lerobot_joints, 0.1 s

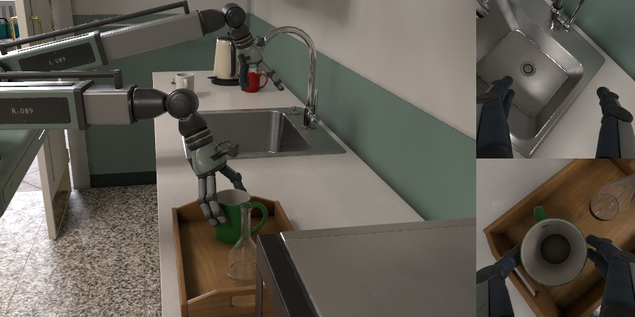R joints 13 92 75 -12 -66 117, 626 -347 78, 38 -29 -88, -60 -80 0, 94, tips 0 -56 145, 12 55 147, -12 55 146. L joints 4 102 261 -8 -78 125, 812 256 197, 40 16 -90, 60 -79 13, 126, tips 0 75 145, 12 -73 147, -12 -74 147. Torso joints 677. Camera 480 -1337 582, 15 92 -36, 99 -16 1
{"right_j1.pos": 12.5, "right_j2.pos": 92.0, "right_j3.pos": 75.2, "right_j4.pos": -12.4, "right_j5.pos": -66.4, "right_j6.pos": 117.0, "right_grip.pos": 75, "right_thumb_x.pos": 0.0, "right_thumb_y.pos": -56.4, "right_thumb_z.pos": 145.5, "right_index_x.pos": 11.5, "right_index_y.pos": 54.9, "right_index_z.pos": 147.2, "right_middle_x.pos": -11.5, "right_middle_y.pos": 54.7, "right_middle_z.pos": 146.4, "left_j1.pos": 4.0, "left_j2.pos": 102.0, "left_j3.pos": 261.0, "left_j4.pos": -7.7, "left_j5.pos": -77.8, "left_j6.pos": 125.0, "left_grip.pos": 100, "left_thumb_x.pos": 0.0, "left_thumb_y.pos": 74.9, "left_thumb_z.pos": 145.4, "left_index_x.pos": 11.5, "left_index_y.pos": -73.4, "left_index_z.pos": 146.6, "left_middle_x.pos": -11.5, "left_middle_y.pos": -74.0, "left_middle_z.pos": 146.8, "t1.pos": 677.0}

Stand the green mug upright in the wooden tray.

{"right_j1.pos": 12.4, "right_j2.pos": 93.0, "right_j3.pos": 73.0, "right_j4.pos": -12.4, "right_j5.pos": -67.4, "right_j6.pos": 116.8, "right_grip.pos": 90, "right_thumb_x.pos": 0.0, "right_thumb_y.pos": -66.5, "right_thumb_z.pos": 145.5, "right_index_x.pos": 11.5, "right_index_y.pos": 64.9, "right_index_z.pos": 146.2, "right_middle_x.pos": -11.5, "right_middle_y.pos": 64.6, "right_middle_z.pos": 146.6, "left_j1.pos": 4.0, "left_j2.pos": 102.0, "left_j3.pos": 261.0, "left_j4.pos": -7.7, "left_j5.pos": -77.8, "left_j6.pos": 125.0, "left_grip.pos": 100, "left_thumb_x.pos": 0.0, "left_thumb_y.pos": 74.7, "left_thumb_z.pos": 145.5, "left_index_x.pos": 11.5, "left_index_y.pos": -73.8, "left_index_z.pos": 146.8, "left_middle_x.pos": -11.5, "left_middle_y.pos": -74.0, "left_middle_z.pos": 147.1, "t1.pos": 677.0}
